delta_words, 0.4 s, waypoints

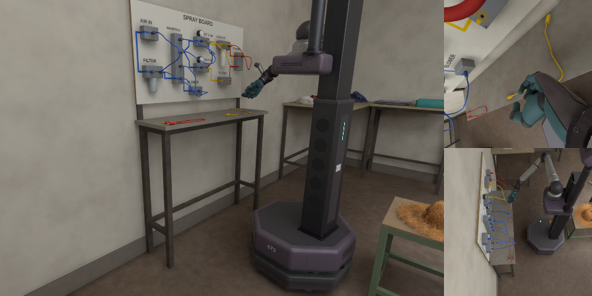R 135 83 1640, -63 32 -71, -37 68 64, 10, tips 17 29 106, 18 64 108, 7 44 74, -10 40 66, -22 39 60. Base. Camera 996, 0 25 97, 100 -2 0

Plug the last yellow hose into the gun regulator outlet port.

R left 36 down 43 near 42 tipaway 26 ccw 15 tipright 2 open 1t500499500i500500500m500500500r500500500l501500499 B500500500
